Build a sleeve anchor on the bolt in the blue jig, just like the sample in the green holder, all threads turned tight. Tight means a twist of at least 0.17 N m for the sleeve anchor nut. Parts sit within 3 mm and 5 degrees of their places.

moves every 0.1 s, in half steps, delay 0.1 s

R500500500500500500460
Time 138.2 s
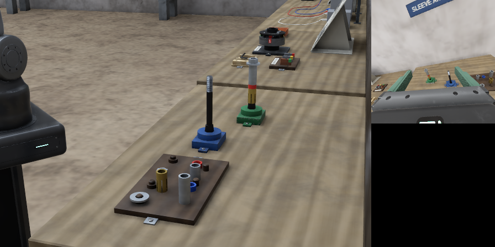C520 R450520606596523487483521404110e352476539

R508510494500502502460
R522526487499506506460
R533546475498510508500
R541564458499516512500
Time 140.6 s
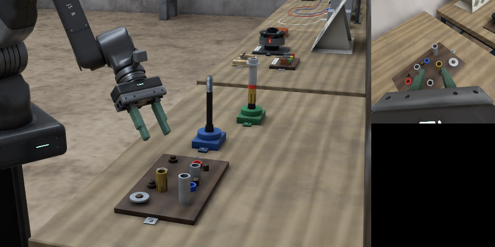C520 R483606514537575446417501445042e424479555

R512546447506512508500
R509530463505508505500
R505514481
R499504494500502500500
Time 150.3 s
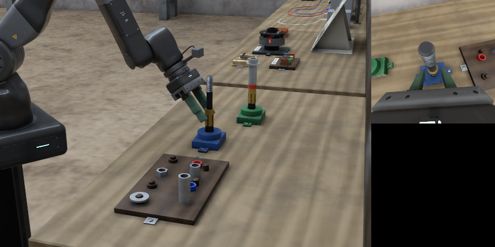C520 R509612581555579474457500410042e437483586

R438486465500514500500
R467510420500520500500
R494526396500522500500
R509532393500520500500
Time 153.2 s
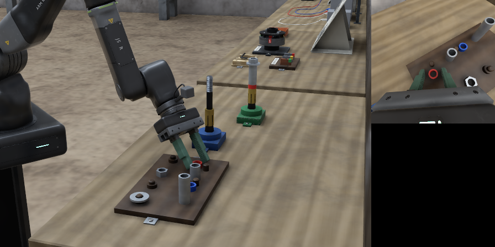C520 R505627534543579456428500430042e448496559

R498498501500500500460
R498498501500500500460
R498498500
R498498500500500498461
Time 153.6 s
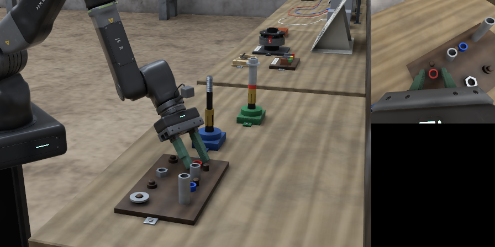C520 R505627534543579456428500430028e448495559

hold
R496498499500500500500
hold
hold
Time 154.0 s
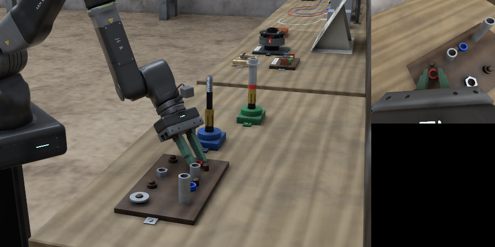C520 R505627534543579456428500430023e448495559

hold
hold
R498480501
R498458501
R498436510500498500500
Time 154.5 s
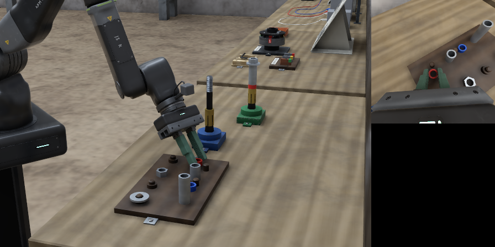C520 R505623534543579456428500430023e445492560

R501422521500494500500
R506416536500492500500
R508416551500490500500
R510420562500486500500
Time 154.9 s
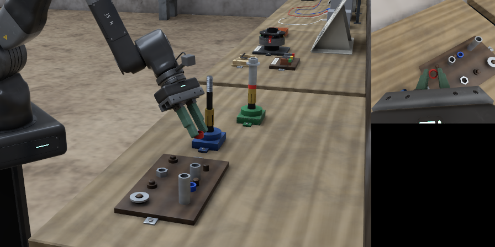C520 R506607540545579458432500427023e436484568

R511424566500484500500
R513426569498484500500
R512428571498484500500
R513434575500484500500
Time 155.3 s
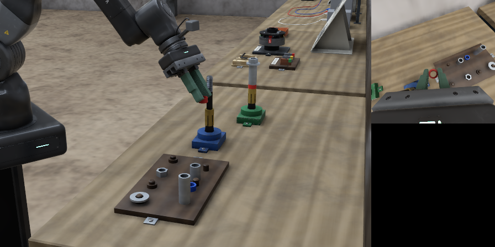C520 R509591555550578464441500419023e424475580

R514444579500482500500
R515462577500482500500
R513482569502484500500
R510498552502488500500
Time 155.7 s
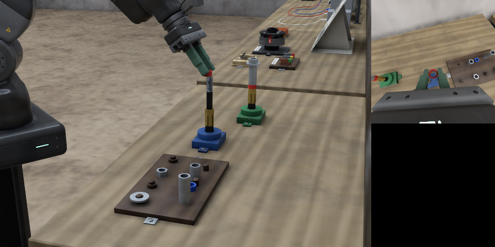C520 R512580573554579471453500412023e415471588

R505508532500494500500
R501506515
R498502501500498500500
hold
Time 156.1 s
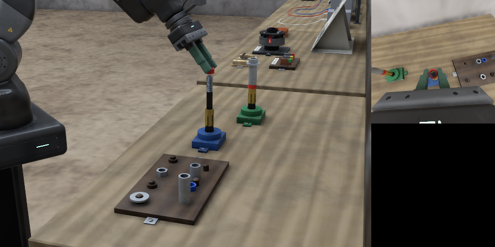C520 R514581579555579473456500410023e416472591

R498498500
hold
R498500500
R499508498
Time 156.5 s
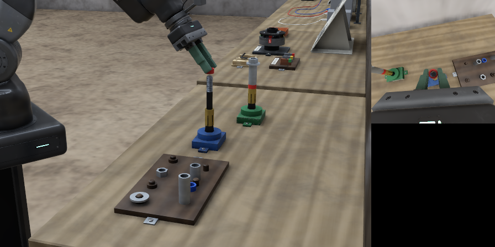C520 R514581579556579473457500410023e416472591

R500518498
R500528500
R498538500
R499554498
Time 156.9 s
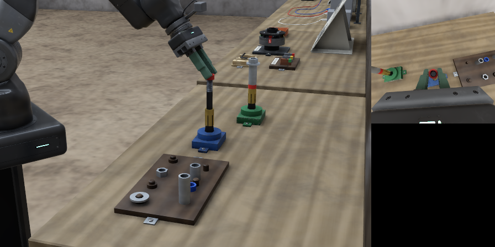C520 R514586579555579473457499410023e419473591

R499570498
R499568498
R498558500
R498540501
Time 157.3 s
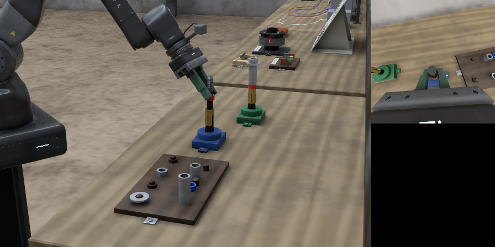C520 R514602579555579473457499410023e433480588

R498522501
R498508500
hold
hold
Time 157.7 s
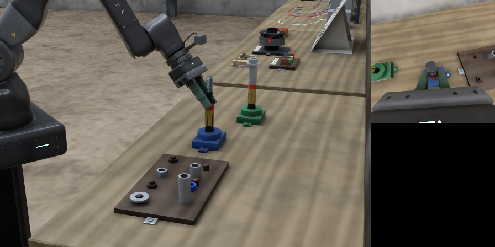C520 R514605579555579473457500410023e435482587

hold
hold
hold
R500498498
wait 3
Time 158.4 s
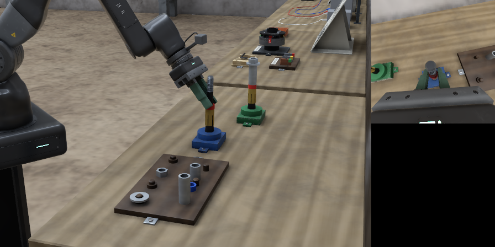C520 R514605579555579473457500410023e435482587

R498500500500500500520
hold
hold
hold
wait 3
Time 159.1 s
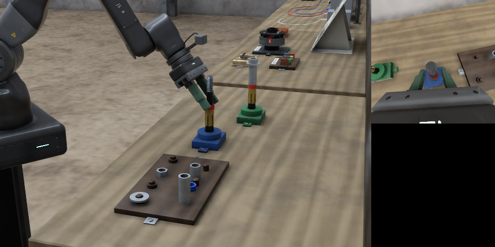C520 R514605579555579473457500410043e435482587

hold
R480490508
R460480513
R440472500500506498500
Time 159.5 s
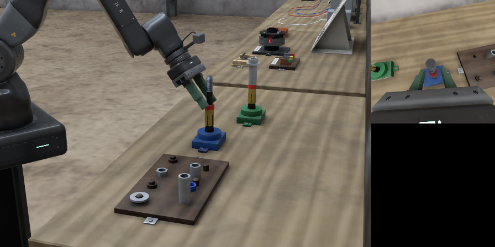C520 R511604580555579473457500410043e434481587

R433472478500512498500
R449486439500516500500
R469502404500520500500
R487510390500522500500
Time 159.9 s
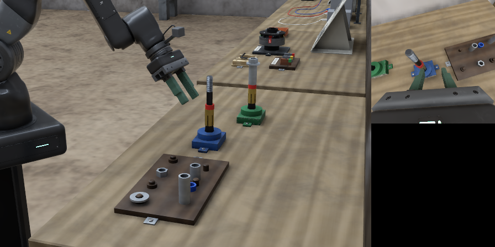C520 R500600571553578468448500414043e424475585

R493514389500522500500
R495514390498522500500
R495514390498522500500
R495514392498522500500
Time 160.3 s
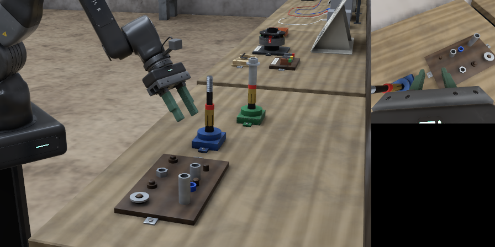C520 R498604544546578459433500426043e428478571

R495512392498520500500
R495512392499520498500
R495514392499522498500
R495514392498522500500
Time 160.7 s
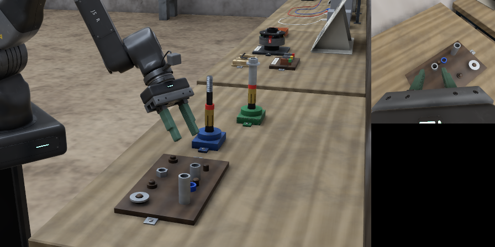C520 R498607522541578452424500435043e430481562

R494512394498522500500
R494510402498520500500
R495510415500518500500
R496506437500512500500
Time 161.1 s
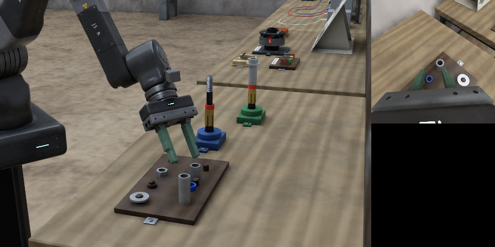C520 R497610497532578446414500450043e435488549

R497502460498508500500
R498500483
hold
hold
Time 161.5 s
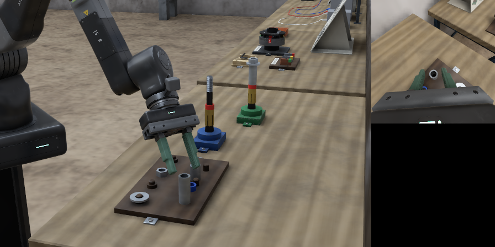C520 R497611492530577444412500453043e435489547

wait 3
R498498501
hold
hold
R499514498
R501530494
R501542494
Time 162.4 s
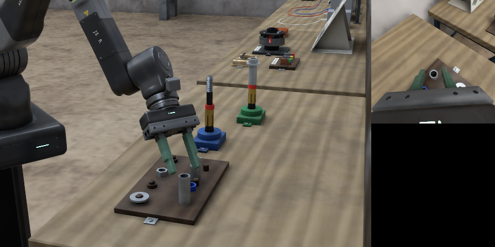C520 R497612492530577444412500453043e436490546

R501546496
R498538500
R498524501
hold
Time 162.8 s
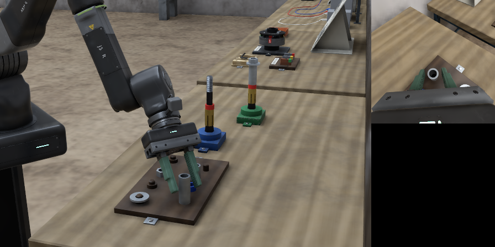C520 R498622491530577444412500453043e441497540

hold
hold
R498500501500500500460
R498500501500500500460
R498498500500500500460
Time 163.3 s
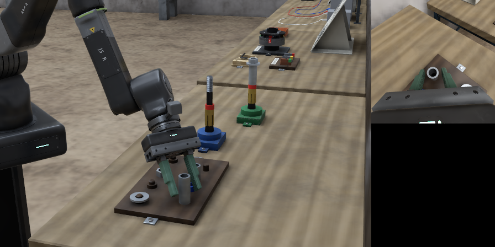C520 R497623491530577444412500453043e441497540

R498498500500500500468
hold
R498498501
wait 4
R498480501
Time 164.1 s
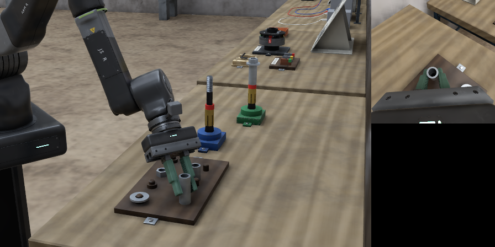C520 R498623491530577444412500453023e441497540

R499460506
R502442525500496500500
R507434547500490500500
R511436566498486500500
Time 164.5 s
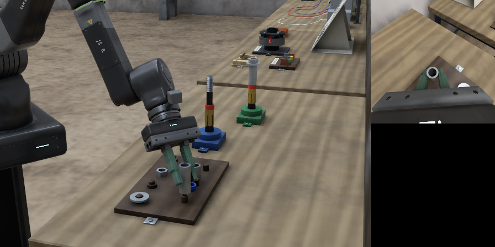C520 R498616493531577445413500452023e438492545

R514442579500484500500
R517446586500482500500
R516450588500482500500
R514452590500482500500
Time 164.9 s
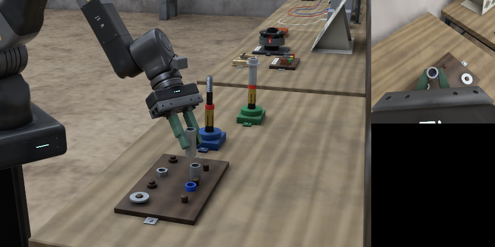C520 R501603510537577448419500441023e432483558

R514450590500482498500
R514452590500482500500
R516452588500482500500
R516452588500480500500
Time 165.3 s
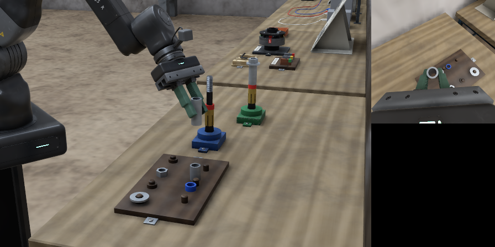C520 R505592530544577454428500431023e425476571

R514452588500480500500
R516452590502482500500
R515454592502482500500
R515462592500480500500
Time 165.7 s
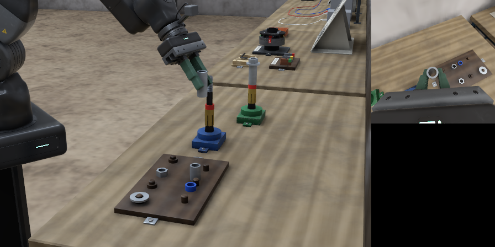C520 R509582550550577461439500421023e417472581

R515468592500480498500
R515482586500482498500
R513496575500484500500
R508508553500488500500
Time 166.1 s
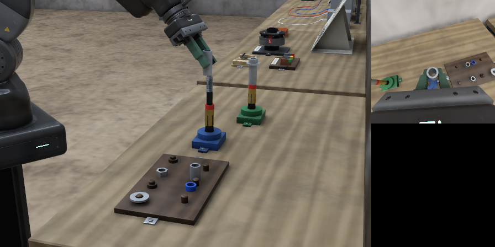C520 R513575570556577469451500413023e412470588

R505510532502492500500
R501506515
hold
hold
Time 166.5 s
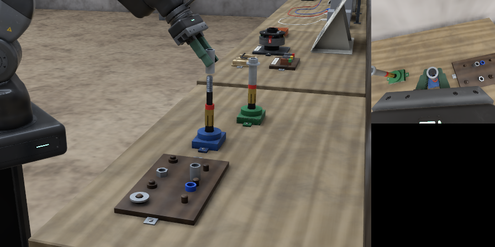C520 R515577579557577473457500410023e414471590

hold
hold
hold
R499500498
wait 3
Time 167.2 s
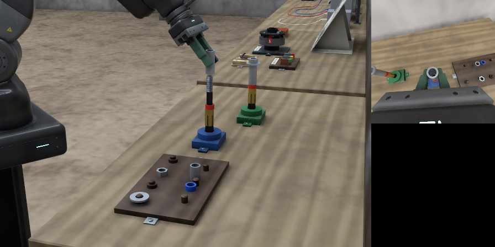C520 R515577579557577473457500410023e414471590

R497506497
R496516499
R496524499
R499532498
R499546498
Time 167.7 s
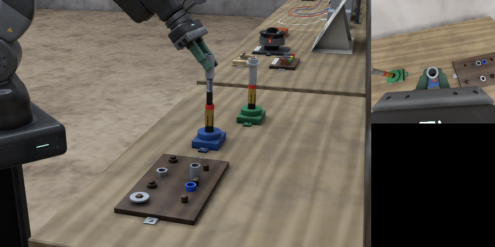C520 R514581579557577472457500410023e416472590

R498560500
R498560500
R498548500500498498500
R496532499
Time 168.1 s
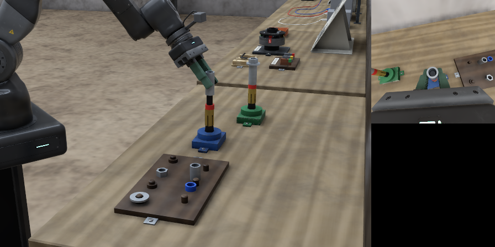C520 R515593578557577472456500410023e426476589

R496520499
R498508500
hold
hold
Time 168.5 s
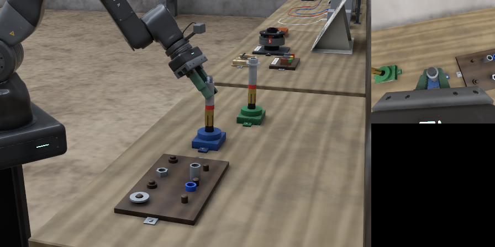C520 R514598578558577473457500410023e430478587

R498500500500500500519
hold
hold
hold
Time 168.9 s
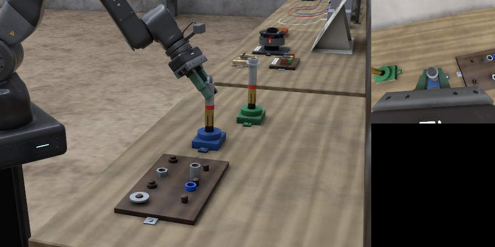C520 R514598578558577473457500410035e430478587

hold
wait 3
R482490506500500500516
R464482512500502500500
R441478507500504500500
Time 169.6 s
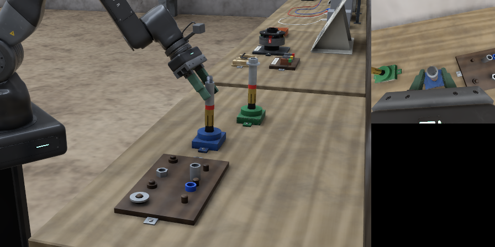C520 R512597579557577473457500410042e427477588

R426480493500508500500
R430494457500516500500
R444514425500520502500
R458528406501522502500
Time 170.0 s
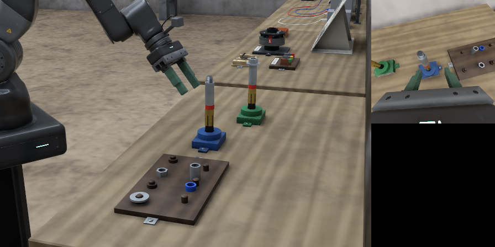C520 R499594576556577469451500413058e419473587

R466532401502524500500
R470532400500524500500
R470532402500522502500
R470532402500522502500
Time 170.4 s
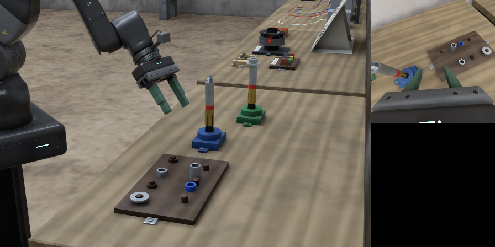C520 R491601555549578460437500423058e422474577

R470532402500522500500
R470530402500522500500
R469530404500522500500
R469532404500524500500
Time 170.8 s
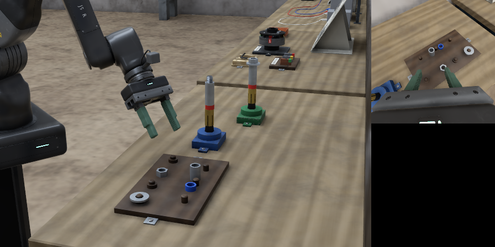C520 R485608533541578453425500434058e426478563

R469532404500524500500
R469532404501522502500
R471530407501522502500
R473528415500520500500
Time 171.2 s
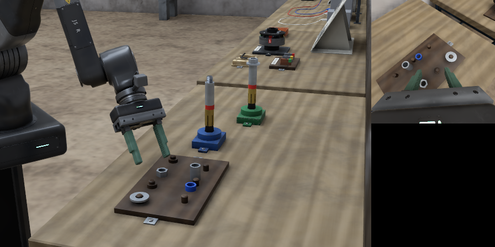C520 R479616512532579447414500449058e429484549

R476524429498518500500
R482516446500514500500
R487510466500508500500
R492502484
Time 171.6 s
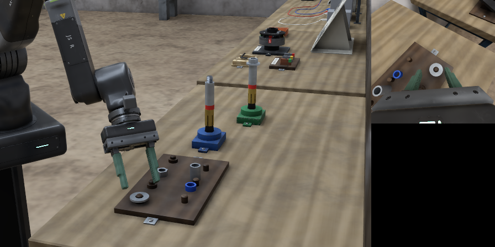C520 R474621495524579444408500461058e430490539

R497500497
hold
hold
hold
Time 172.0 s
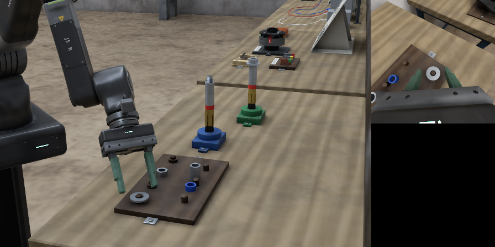C520 R473622493523579444408500462058e430490537

hold
hold
R499498504
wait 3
R499508496
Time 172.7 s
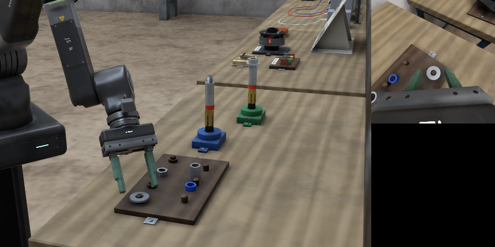C520 R473622494523579444408500462058e430490537

R502518492
R501522494
R500516498
R498508501
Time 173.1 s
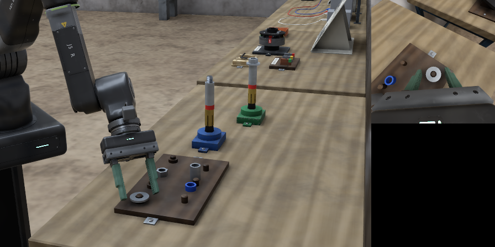C520 R474626492523579444408500462058e432493535

hold
hold
R498498500500500500460
R498498500500500500460
R500498502500500500460
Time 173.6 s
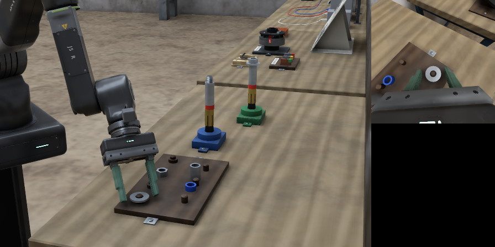C520 R474627492523579444408500462058e432494534

R500498502
hold
R498498500500500500461
hold
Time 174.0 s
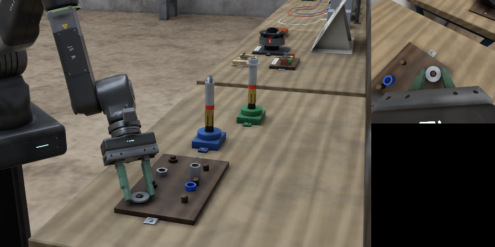C520 R474627492523579444408500462038e432494534

hold
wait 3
R498480501
R501458506
R510442527500494500500
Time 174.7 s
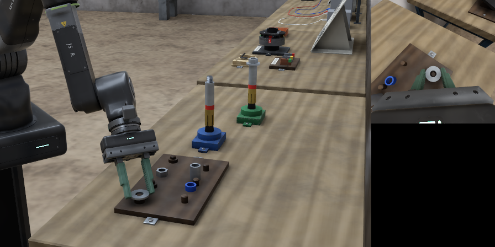C520 R474624492523579444408500462038e431493535

R521436550500488500500
R531438569498484500500
R536444581500482500500
R539450585500480500500
